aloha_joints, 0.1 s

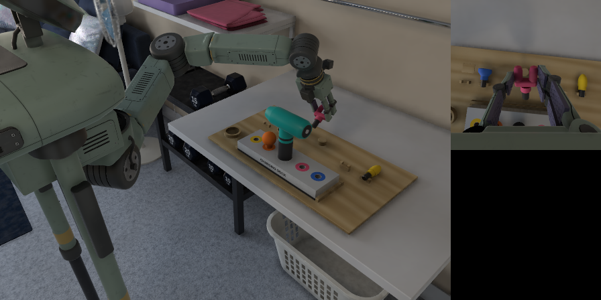R joints -31 110 86 93 95 80 -66, 839 -167 150, 47 -1 -88, 0 -100 1, 43. Torso joints 618. Base. Camera -52 -693 738, 55 60 -59, 71 -70 -5
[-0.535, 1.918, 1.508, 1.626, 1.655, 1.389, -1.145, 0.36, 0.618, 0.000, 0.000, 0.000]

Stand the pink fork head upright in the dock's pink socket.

[-0.472, 1.912, 1.498, 1.743, 1.834, 1.406, -1.358, 0.28, 0.618, 0.000, 0.000, 0.000]
